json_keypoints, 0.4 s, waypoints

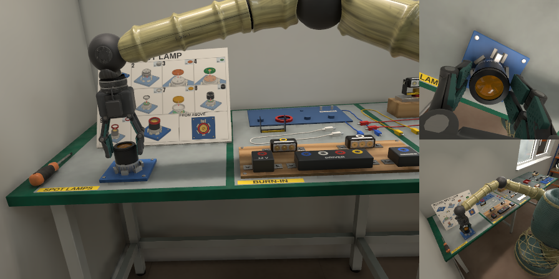R 829 240 71, -1 0 -100, -48 -88 0, 64. Base. Camera 62 479 367, 79 -51 -35, -56 -82 -7
{"arm": {"points": [830.1, 239.6, 190.8, 849.6, 276.9, 70.7, 809.2, 202.9, 70.8]}, "base": [0.0, 0.0, 0.000]}

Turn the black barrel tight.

{"arm": {"points": [830.2, 239.7, 190.3, 815.6, 279.9, 70.5, 843.6, 200.4, 70.1]}}
